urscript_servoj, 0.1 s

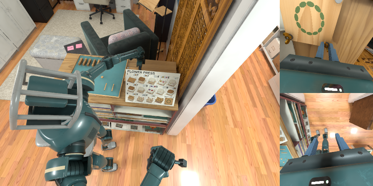R joints 133 51 -112 103 -62 96 49, 421 -245 1243, 0 0 -100, -1 -100 0, 58. L joints 51 56 -39 43 64 -86 -39, 475 602 932, 0 -1 -100, 31 95 -1, 16. Torso joints 496. Base. Camera 330 -289 1952, 9 51 -85, 99 -15 1
servoj([2.3171, 0.8825, -1.9576, 1.7941, -1.0821, 1.6742, 0.8578]) # right
rq_move(121) # right
servoj([0.8933, 0.9776, -0.6825, 0.7589, 1.1175, -1.5097, -0.6813]) # left
rq_move(218) # left
set_torso([0.496])
set_base([0.000, 0.000, 0.0000])

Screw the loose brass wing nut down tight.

servoj([2.3180, 0.8816, -1.9569, 1.7921, -1.0810, 1.6758, 0.8571]) # right
servoj([0.9175, 1.0000, -0.7646, 0.7688, 1.1786, -1.4854, -1.1192]) # left
rq_move(217) # left
set_torso([0.495])
set_base([0.000, 0.000, 0.0004])
